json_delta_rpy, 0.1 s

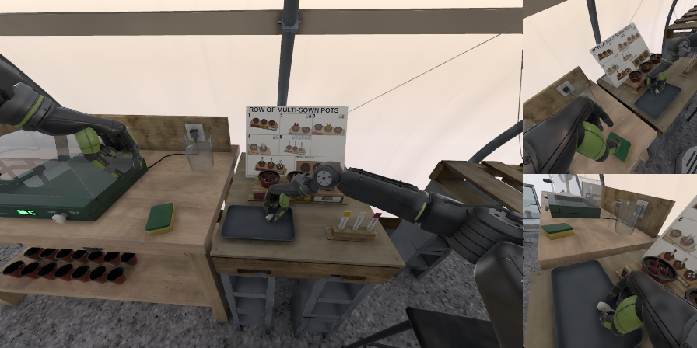R 498 -4 21, -30 32 -90, 72 69 1, 12, tips 15 27 124, 15 66 126, 7 43 74, -10 40 66, -21 39 59. L 403 306 253, -10 -24 -97, -94 34 1, 12, tips 15 -28 124, 15 -66 125, 6 -43 75, -10 -40 66, -21 -39 60. Base. Camera 112 5 459, 81 5 -59, 6 -100 0

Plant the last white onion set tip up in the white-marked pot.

{"right": {"grip": 0.00, "thumb": {"thumb_x": 0.0, "thumb_y": 1.4, "thumb_z": 0.0}}}
